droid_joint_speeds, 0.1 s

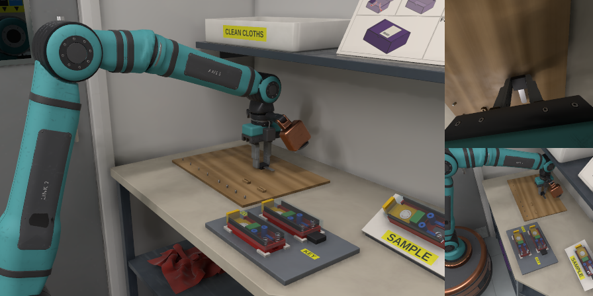R joints -1 12 97 0 70 93, 765 7 24, 0 0 -100, 100 -3 0, 29. Camera -48 -973 482, 54 78 -31, 82 -57 -2

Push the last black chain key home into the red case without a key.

[-0.10, -0.04, 0.00, -0.33, -0.02, 0.21, 0.81]
